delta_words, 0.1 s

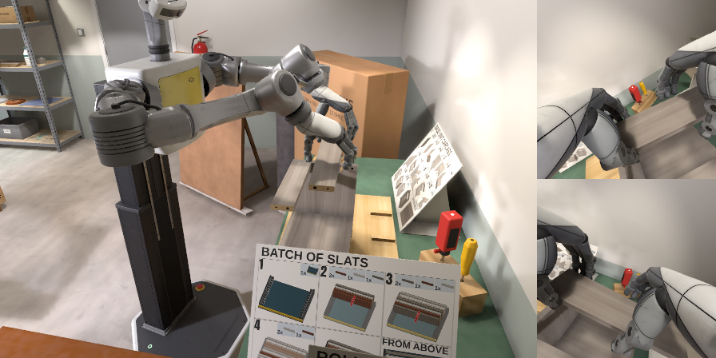R 141 398 895, 9 95 30, 96 -1 -27, 79, tips 11 3 134, 25 97 135, 6 99 136, -11 99 131. L 170 387 999, -4 98 -17, -96 0 27, 53, tips 13 -15 134, 24 -84 136, 7 -84 136, -11 -84 131. Base. Camera 1509, -1 45 89, 100 3 0

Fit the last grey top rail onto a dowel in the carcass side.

R right 0 close 8t501504500i500494500m500495500r500495500 L up 1 tipaway 0 close 15t505445479i498532491m499520495r500509498 B500500500
